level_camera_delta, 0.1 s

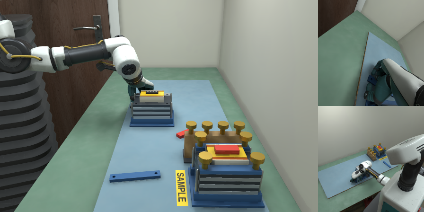R -82 388 857, 0 100 0, 32 0 95, 16, tips 17 25 107, 17 68 108, 6 44 74, -10 40 66, -22 39 60. Base. Camera 398, -1 41 91, 100 1 0

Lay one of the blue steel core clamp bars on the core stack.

R500503501500499500499t500500500i500500500m500500501r500500500l500500500 B500500500
